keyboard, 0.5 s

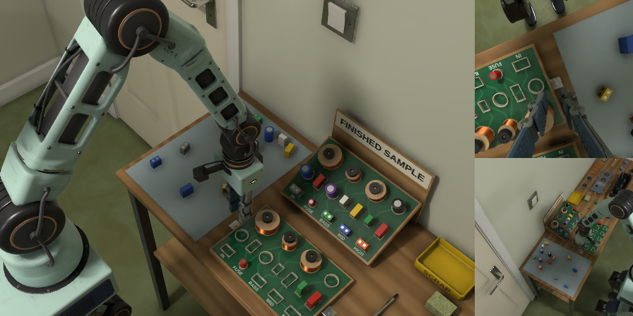R -10 1059 722, 0 100 0, -58 0 81, 24. Base. Camera 1131, -1 77 63, 100 1 0

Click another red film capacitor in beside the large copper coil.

> a9 w142 e8
